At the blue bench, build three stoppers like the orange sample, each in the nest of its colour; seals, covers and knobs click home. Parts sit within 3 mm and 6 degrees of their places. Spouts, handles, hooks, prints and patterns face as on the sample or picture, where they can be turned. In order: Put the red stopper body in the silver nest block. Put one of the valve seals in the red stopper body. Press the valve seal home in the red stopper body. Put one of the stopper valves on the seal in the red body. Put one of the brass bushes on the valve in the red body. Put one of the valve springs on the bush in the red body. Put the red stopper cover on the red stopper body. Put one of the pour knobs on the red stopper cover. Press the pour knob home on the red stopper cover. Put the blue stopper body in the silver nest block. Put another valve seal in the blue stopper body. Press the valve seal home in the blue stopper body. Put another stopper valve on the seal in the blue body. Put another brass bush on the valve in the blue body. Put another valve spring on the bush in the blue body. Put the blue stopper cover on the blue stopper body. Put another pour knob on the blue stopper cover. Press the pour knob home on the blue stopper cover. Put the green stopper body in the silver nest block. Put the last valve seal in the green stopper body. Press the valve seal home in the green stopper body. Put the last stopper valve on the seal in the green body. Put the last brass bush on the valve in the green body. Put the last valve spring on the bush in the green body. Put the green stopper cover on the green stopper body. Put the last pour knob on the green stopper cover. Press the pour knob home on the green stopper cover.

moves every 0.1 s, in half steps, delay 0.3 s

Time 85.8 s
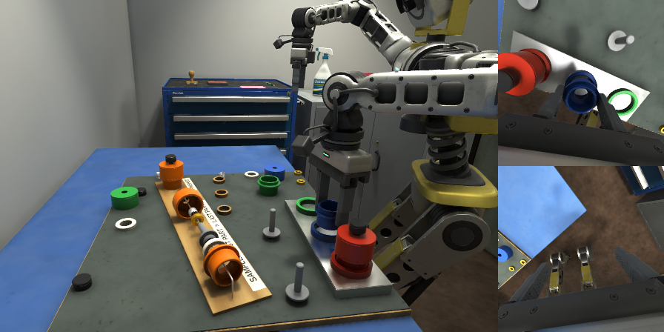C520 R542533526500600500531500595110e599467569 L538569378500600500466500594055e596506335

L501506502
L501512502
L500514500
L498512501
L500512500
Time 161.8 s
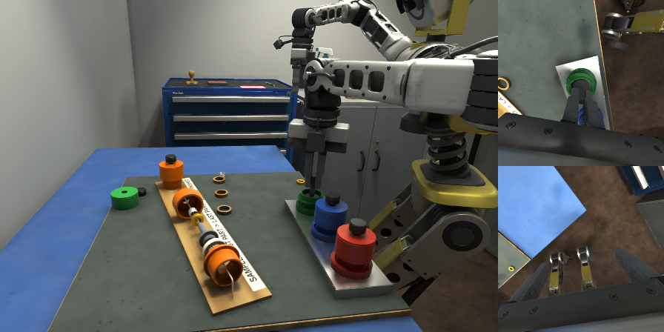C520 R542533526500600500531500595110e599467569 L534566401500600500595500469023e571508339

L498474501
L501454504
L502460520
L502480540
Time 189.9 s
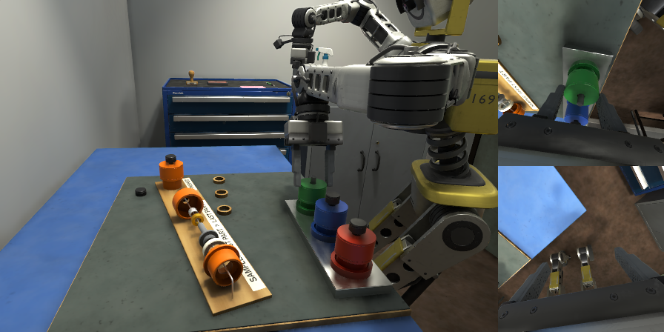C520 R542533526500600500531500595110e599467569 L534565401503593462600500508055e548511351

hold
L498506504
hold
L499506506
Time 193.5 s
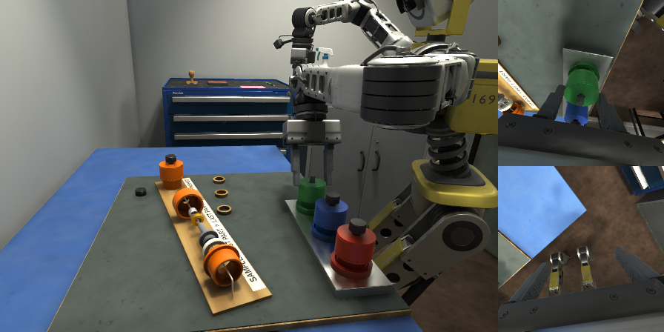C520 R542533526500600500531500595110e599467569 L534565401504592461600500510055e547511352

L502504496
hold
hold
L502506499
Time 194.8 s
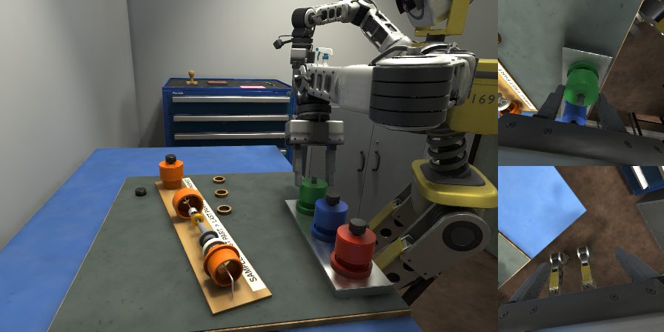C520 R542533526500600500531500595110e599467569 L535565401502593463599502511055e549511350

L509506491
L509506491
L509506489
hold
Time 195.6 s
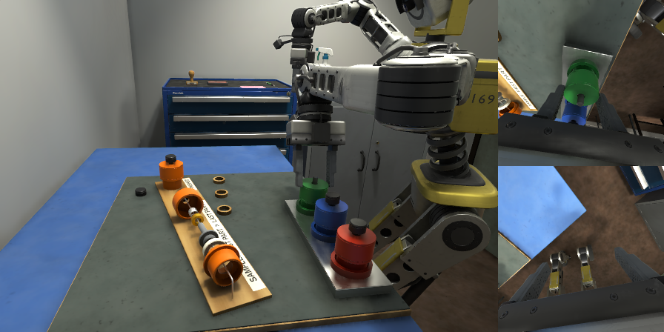C520 R542533526500600500531500595110e599467569 L535565400502593464599502511055e551511349

L500500500
L498502501499498498500
hold
L500504500
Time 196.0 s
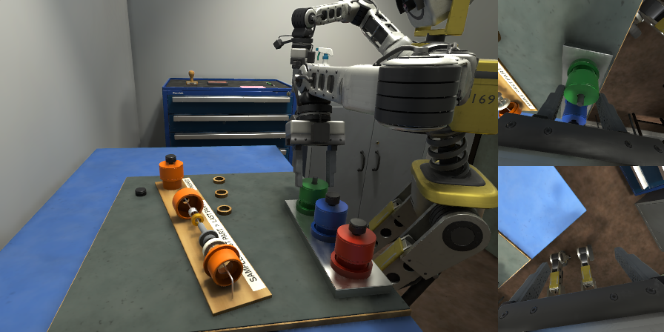C520 R542533526500600500531500595110e599467569 L535565400503593464599501511055e550511350

L500506500
hold
hold
hold
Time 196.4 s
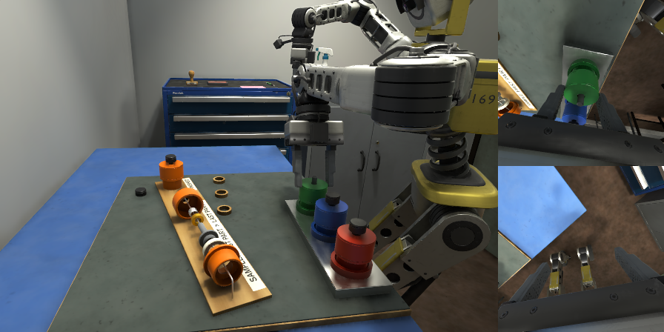C520 R542533526500600500531500595110e599467569 L535565400504593463599501512055e549511350

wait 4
L497506500
hold
L496504498
L493504497
L493506497
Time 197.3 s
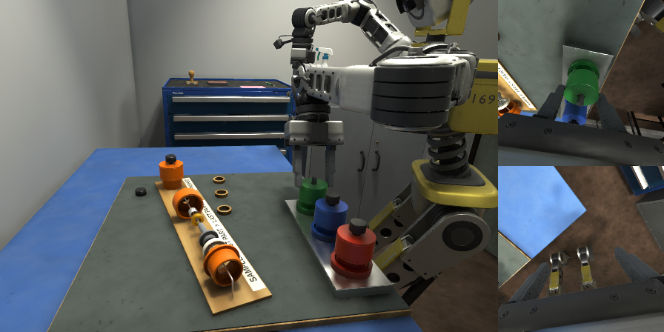C520 R542533526500600500531500595110e599467569 L535565400504593463599500512055e549511350

L493506500
L490506500
L490504500
L488504501
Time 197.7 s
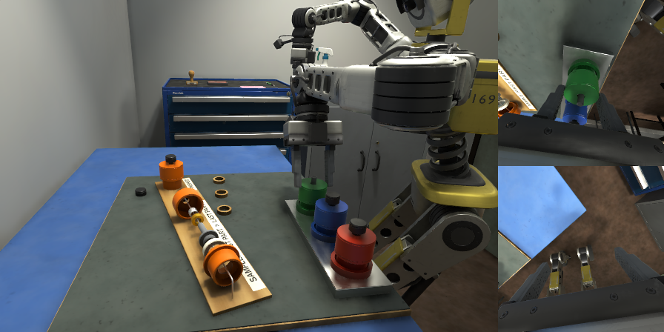C520 R542533526500600500531500595110e599467569 L535565400505593463599499512055e549511350

L487506502
L488506504
L489504505
L493504505504500502500
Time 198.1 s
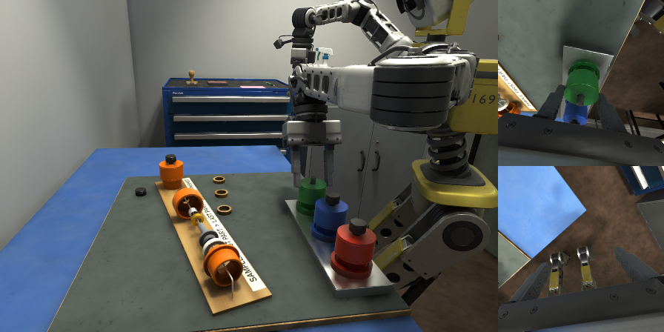C520 R542533526500600500531500595110e599467569 L534565400506593463599498512055e549511351

L495504503
L500502503504498502500
L501500502504496502500
L503498500
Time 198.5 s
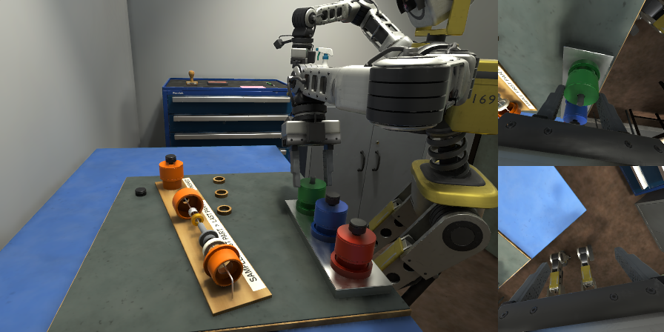C520 R542533526500600500531500595110e599467569 L534565400507592463599497512055e548511351

L503498500503498500500
L503502500
L501504502
L501506502
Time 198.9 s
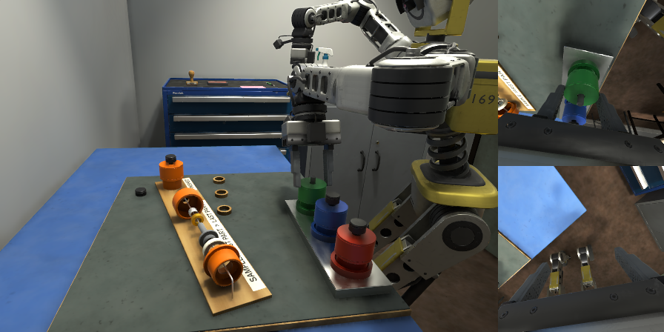C520 R542533526500600500531500595110e599467569 L534565400507593464599498514055e549511350

L500508500
L503506500
L507506507
L509506509
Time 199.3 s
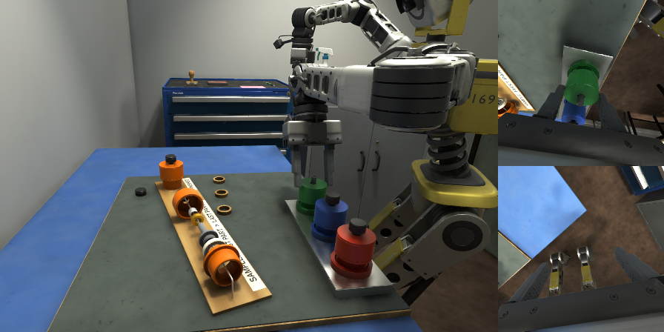C520 R542533526500600500531500595110e599467569 L535565401506593464599499514055e549511351

L510506503
L504506499504502495500
L503506498
L503506498502502496500
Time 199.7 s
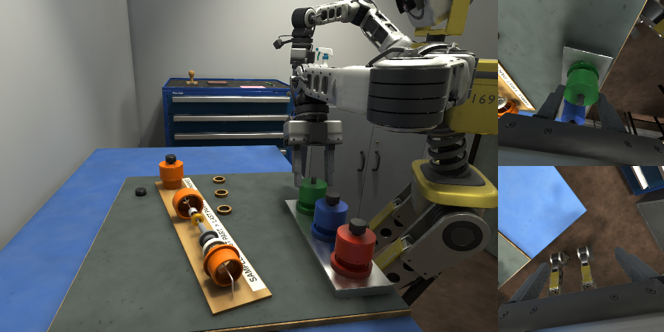C520 R542533526500600500531500595110e599467569 L535565401505593463599500514055e548511351

hold
hold
L504506499
L507506500
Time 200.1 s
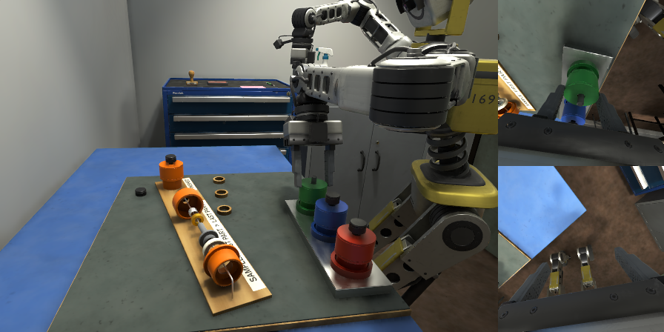C520 R542533526500600500531500595110e599467569 L535565401505593464599500513055e549511350

L510506500
L513506501
L514506500
L516506498
hold
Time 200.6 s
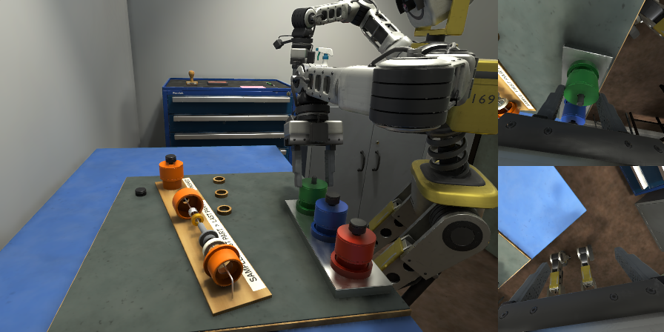C520 R542533526500600500531500595110e599467569 L535565401504593464599501513055e549511350

L510506498501502492500
L506506498501504492500
L503506498
L500506497500502493500
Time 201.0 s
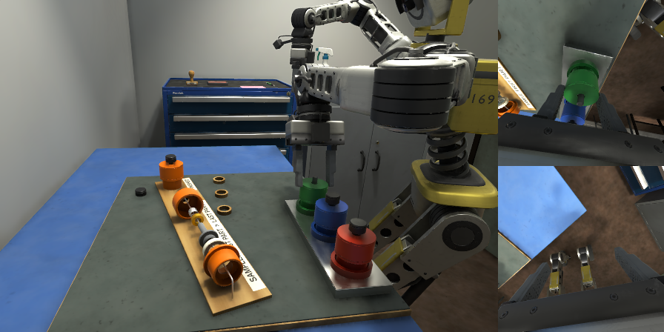C520 R542533526500600500531500595110e599467569 L535565401503593464599502513055e550511350

L499508498
L499506498
L497506500
hold
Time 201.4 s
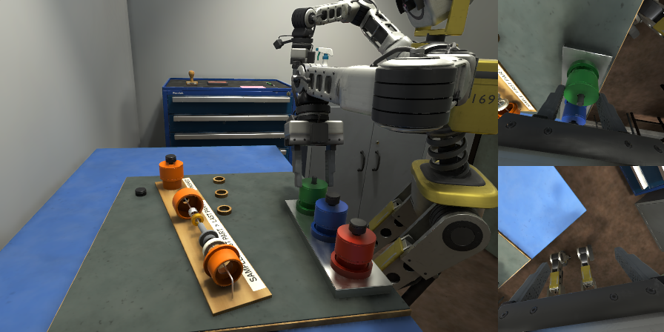C520 R542533526500600500531500595110e599467569 L535565401505593464599499511055e549511350

hold
L498506497
hold
L497506495
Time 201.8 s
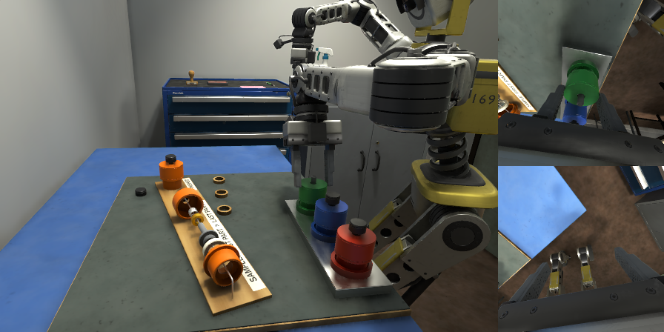C520 R542533526500600500531500595110e599467569 L535565401506593464599498511055e549511351

hold
L494506495
L494506495
L493506497
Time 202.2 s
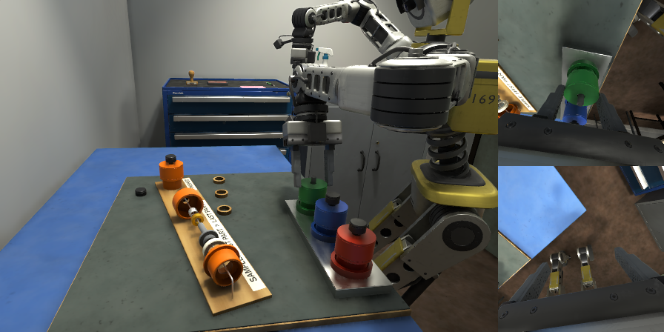C520 R542533526500600500531500595110e599467569 L535565401506593464599498511055e549511350

hold
L494506499
hold
L494504499500504503500
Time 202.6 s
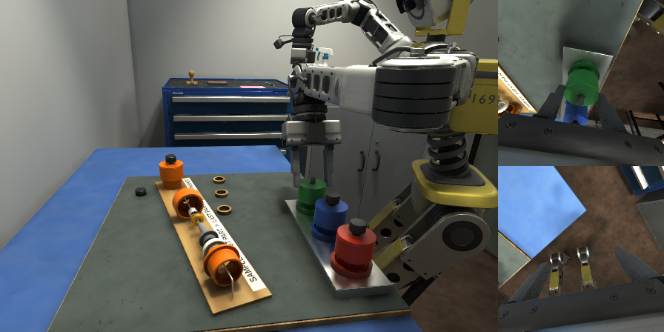C520 R542533526500600500531500595110e599467569 L534565400507593464599497511055e549511350

L493504500500502503500
L496506501501496502500
L496506501501492502500
L494506502501496502500
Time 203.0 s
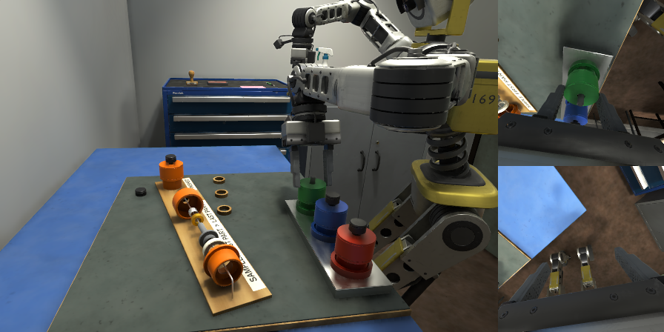C520 R542533526500600500531500595110e599467569 L534565400506593464599497510055e549511351

L494506499501504502500
L496504501502508503500
L496506501
L496506501501498502500
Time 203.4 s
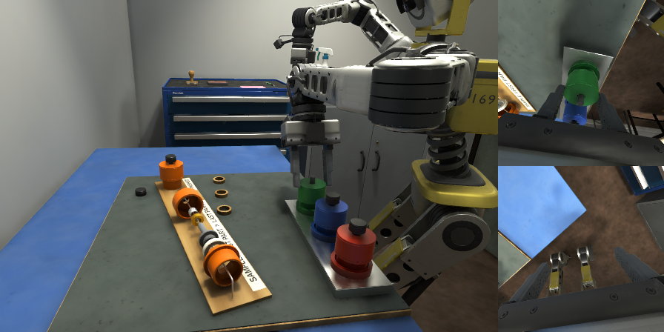C520 R542533526500600500531500595110e599467569 L534565401508593464599497513055e549511351

L496504501501492502500
hold
L496506501501502502500
L494506499501506502500
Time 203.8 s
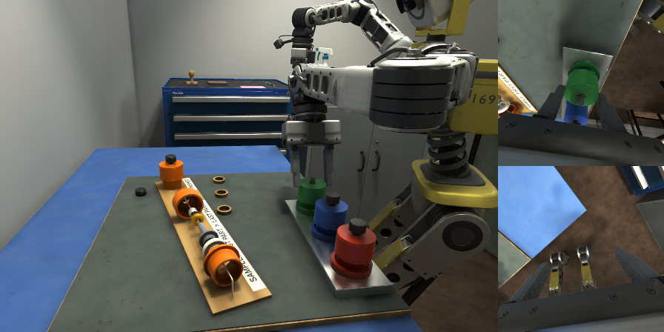C520 R542533526500600500531500595110e599467569 L534565401506593464599498511055e549511351

L493506497501506502500
L494506499501500502500
L493506500501494502500
L493504500501494502500
